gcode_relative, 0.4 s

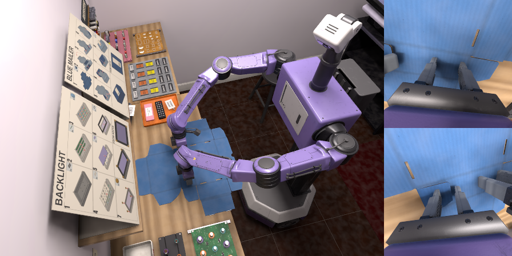R 621 -49 26, 1 30 -95, 1 95 30, 33. L 624 76 17, 0 0 -100, 1 100 0, 50. Base. Camera 661 615 1184, -8 -57 -82, -97 23 -6

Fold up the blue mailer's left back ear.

T1 G91 G1 X0.1 Y0.5 Z0.1 A0.3 B0.1 C0.0 S35.9
T2 G91 G1 X0.3 Y75.8 Z1.5 A-4.1 B0.2 C-0.1 S35.0
